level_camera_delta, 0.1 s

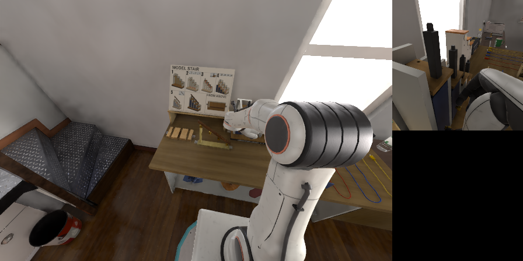R 319 611 614, 4 84 54, 100 -1 -5, 36, tips 21 27 177, 21 105 178, 9 62 105, -14 57 94, -30 55 85. Base. Camera 718, 0 71 70, 100 0 0

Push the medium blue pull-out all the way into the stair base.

R499498494501500500504t500496500i501506501m500500499r500500500l500500500 B500500500
